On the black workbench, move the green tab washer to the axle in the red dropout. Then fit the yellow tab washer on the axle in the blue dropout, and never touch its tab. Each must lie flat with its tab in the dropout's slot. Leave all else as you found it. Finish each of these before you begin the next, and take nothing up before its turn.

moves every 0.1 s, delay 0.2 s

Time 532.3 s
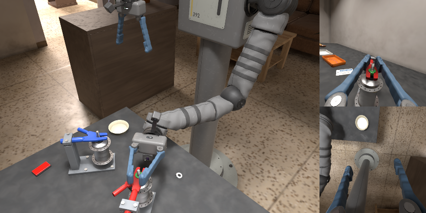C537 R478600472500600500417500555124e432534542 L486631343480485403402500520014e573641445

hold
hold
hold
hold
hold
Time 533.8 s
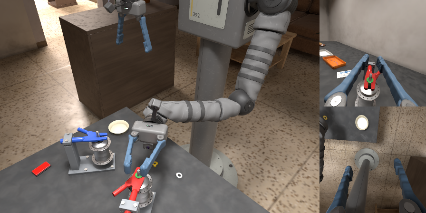C537 R478600472500600500417500555124e432534542 L486623344478495403402500522024e578639435

L500494516524505496500
L500493517524505496500
L500493517524505496500e482492497
L499493517524505495500
L499493517524505495500
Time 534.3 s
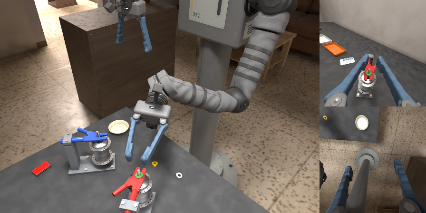C537 R478600472500600500417500555124e432534542 L487620351473527408404497528024e575640439

L500494517524505495500
L500493518524505496500
L500493518524505496500
L500494519524505496500e480476477
L501496520524504495500
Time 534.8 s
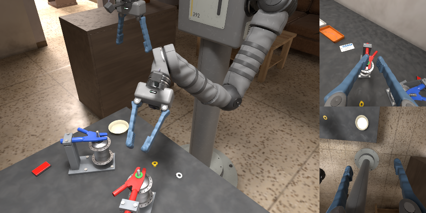C537 R478600472500600500417500555124e432534542 L487618358469558424406494533024e565634436

L504501520524501495500
L507506522524497494500
L509511523523493494500
L508513524522491494500e517471452
L509516525521490494500e534459433
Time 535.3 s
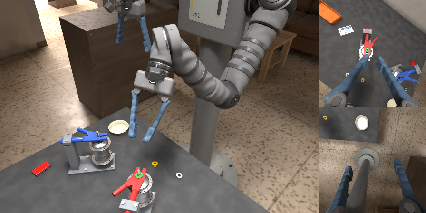C537 R478600472500600500417500555124e432534542 L488618366473581448406490532024e559625426

L513518524522490493500e540452430
L517521524523489492500e534454443
L518521524524489492500e523462461
L516520525523489492500e514471475
L514520525523489492500e509480484
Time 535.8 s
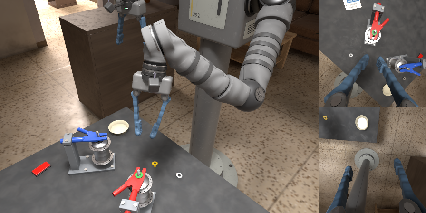C537 R478600472500600500417500555124e432534542 L492624376487595471402492516024e569610404

L512525522521490493500e505494494
L509534518516492495500e503511505
L506546512511494497500e503527516
L503557507506496499500
L502559503502497500500
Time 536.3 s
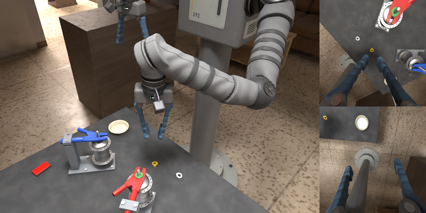C537 R478600472500600500417500555124e432534542 L497635385499600497400499501024e573604398

L501552501500497500500
L501538501
L500521500
hold
hold
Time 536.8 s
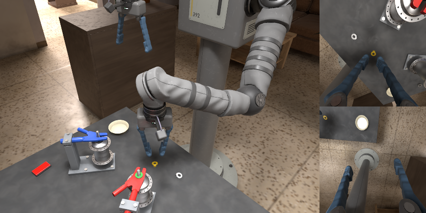C537 R478600472500600500417500555124e432534542 L498655386500600501400500497024e573618408

hold
hold
L498510502
L497519503
L497526503
L499526501
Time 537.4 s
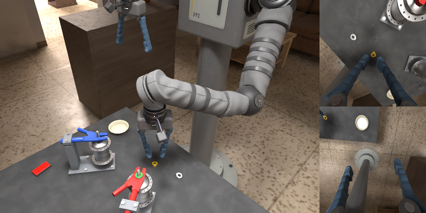C537 R478600472500600500417500555124e432534542 L498657386500600500400500497024e573620410

L500522501
L500516500e496511515
L500512500
L500508501
L500506500
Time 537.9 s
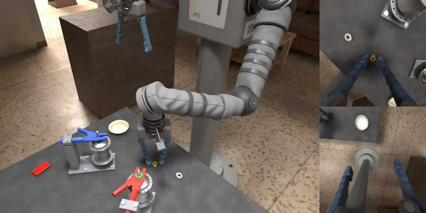C537 R478600472500600500417500555124e432534542 L497666387500600500400500497024e571625417

hold
hold
L500504500500500500494
hold
hold
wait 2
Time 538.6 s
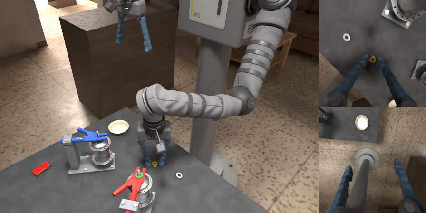C537 R478600472500600500417500555124e432534542 L497667387500600500400500497024e571626419

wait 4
Le504498496
Le506496491
L500503500500490500500
L500503500500473500500e499502503
L500504501500457500500e494506511
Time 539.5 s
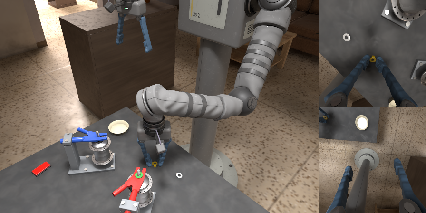C537 R478600472500600500417500555124e432534542 L497668387500600500400500497019e572626417

L500504501500448500500
L500504501500444500500
L500504501500443500500
L500504501500442500500
L500504501500442500500e487508522
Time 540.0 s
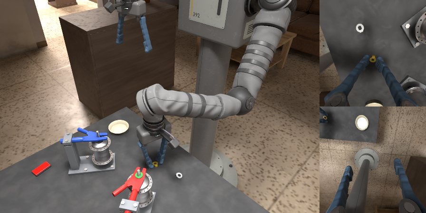C537 R478600472500600500417500555124e432534542 L497668387500600500412500453019e570627420

L500504502500442500500e487507521
L500504501500442500500
L500503501500442500500
L500504501500443500500e483504524
L500504501500443500500e483503524
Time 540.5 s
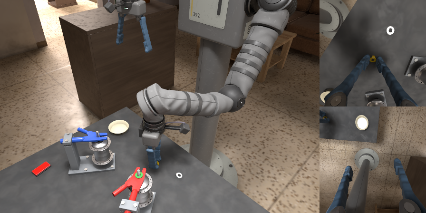C537 R478600472500600500417500555124e432534542 L497668387500600500482500402019e564630428

L501504501500443500500e483502523
L505504505500452499500
L512504512500469499500
L518503517
L518503517500495500500e527515500
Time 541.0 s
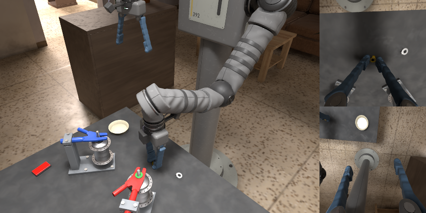C537 R478600472500600500417500555124e432534542 L497668387500600500557500418019e558631437

L515501514500499501500e544509473
L517503516e555503456
L522504520501501499500e555501459
L526504524e547502473
L527504525e539504485
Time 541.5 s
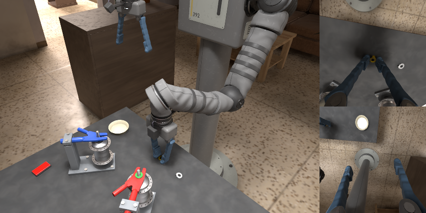C537 R478600472500600500417500555124e432534542 L503667392499600498567500426019e570635433

L526504524e535504491
L525504523e533504493
L522504520e529502494
L515504515
hold
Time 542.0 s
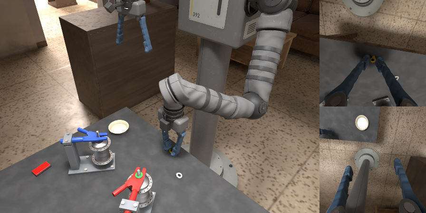C537 R478600472500600500417500555124e432534542 L513667401499600499567500426019e587636424

hold
hold
hold
L502504501501501499509
hold
